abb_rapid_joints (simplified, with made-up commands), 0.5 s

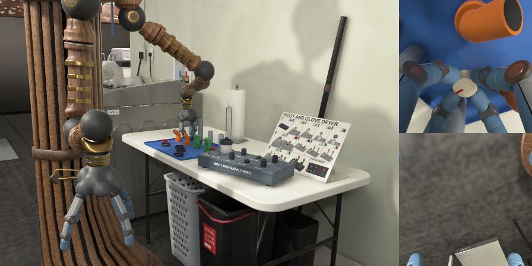R joints 5 -5 50 112 4 -109 -119, 301 -599 93, 0 0 -100, 42 91 0, 195, tips 0 -110 179, 109 0 179, 0 109 179, -109 0 179. L joints 27 58 108 85 -52 -67 -67, 239 825 52, 4 12 -99, -54 -83 -12, 25, tips 0 22 178, 23 0 178, 0 -22 178, -21 0 178. Torso joints 493. Base. Camera 720 -1440 547, -17 96 -20, 98 18 2
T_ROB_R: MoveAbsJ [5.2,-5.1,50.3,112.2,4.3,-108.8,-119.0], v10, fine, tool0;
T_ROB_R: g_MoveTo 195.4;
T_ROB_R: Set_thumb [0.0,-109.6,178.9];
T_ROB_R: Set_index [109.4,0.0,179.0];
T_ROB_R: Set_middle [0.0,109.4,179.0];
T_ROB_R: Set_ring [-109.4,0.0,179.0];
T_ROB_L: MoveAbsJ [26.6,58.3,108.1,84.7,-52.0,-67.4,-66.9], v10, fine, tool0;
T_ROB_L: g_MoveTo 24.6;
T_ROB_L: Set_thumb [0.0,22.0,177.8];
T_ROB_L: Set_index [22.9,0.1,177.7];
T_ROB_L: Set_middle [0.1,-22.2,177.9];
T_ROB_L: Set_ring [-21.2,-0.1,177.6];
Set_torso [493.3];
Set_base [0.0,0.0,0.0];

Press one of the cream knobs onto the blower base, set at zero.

T_ROB_R: MoveAbsJ [5.2,-5.2,50.3,112.1,4.4,-108.7,-119.0], v10, fine, tool0;
T_ROB_L: MoveAbsJ [17.6,63.4,109.8,102.9,-53.2,-74.9,-72.1], v300, fine, tool0;
T_ROB_L: g_MoveTo 9.7;
T_ROB_L: Set_thumb [0.0,-2.7,162.1];
T_ROB_L: Set_index [-12.9,-0.6,152.8];
T_ROB_L: Set_middle [-0.6,13.8,153.0];
T_ROB_L: Set_ring [13.8,0.7,152.6];
Set_base [0.1,0.1,0.0];
